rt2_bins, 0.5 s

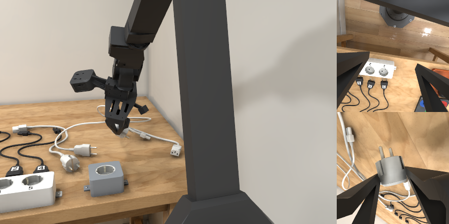R 564 -402 97, 45 12 -89, -88 25 -41, 36. L 285 -3 220, -3 0 -100, -1 100 0, 66. Camera -122 -383 369, 92 -20 -33, -20 -98 2

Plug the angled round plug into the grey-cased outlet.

0 94 140 136 199 132 130 136 128 128 128 128 128 128 0
